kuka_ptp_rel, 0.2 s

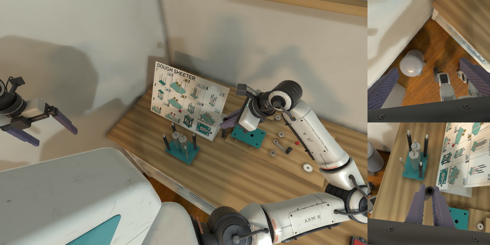R joints 110 99 -79 118 -66 89 -19, 370 -382 300, 39 36 -85, 69 -73 1, 15. L joints 131 31 -115 73 123 -98 37, 509 222 348, 0 0 -100, 0 -100 0, 128. Torso joints 393. Base. Camera 44 -180 890, 54 -8 -84, -30 -95 -10

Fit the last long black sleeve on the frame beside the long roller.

R: PTP_REL {A1 -1.29, A2 -5.88, A3 0.57, A4 0.60, A5 2.81, A6 -1.14, A7 -1.04}
R: GRIP(0.0)
